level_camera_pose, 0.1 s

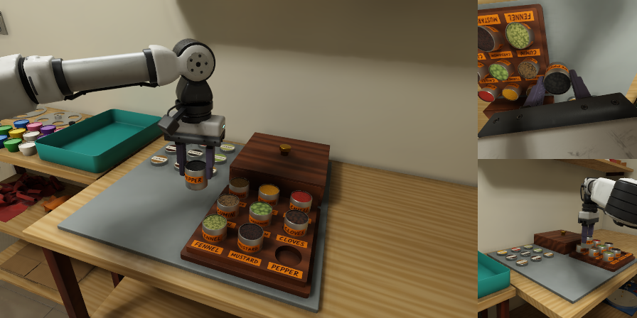R -75 311 512, 0 100 0, -99 0 17, 46. Base. Camera 1302, 2 48 88, 100 -5 0
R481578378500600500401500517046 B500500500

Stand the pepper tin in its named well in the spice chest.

R492578369501600500401501517031
